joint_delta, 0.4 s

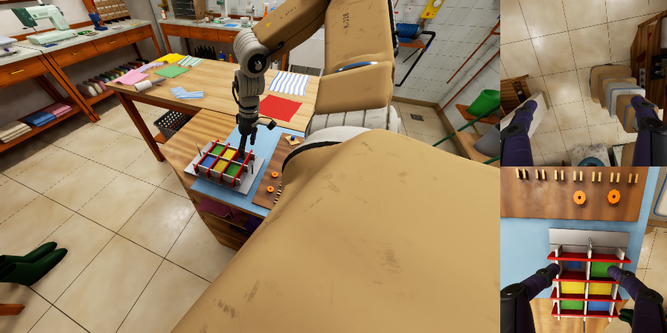R joints -24 123 5 124 -53 12 40, 282 -446 137, 1 2 -100, -13 99 1, 66, tips 0 -41 146, 0 41 147. L joints -18 146 36 111 -69 49 -122, 330 336 340, 0 0 -100, 0 -100 0, 126, tips 0 75 146, 0 -74 147. Torso joints 581. Base. Head -60 50. Camera 55 -67 566, 32 -55 -77, -87 -50 0

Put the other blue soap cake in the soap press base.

R823458133497479498282501i500500500 L498500500500501498501500 T501
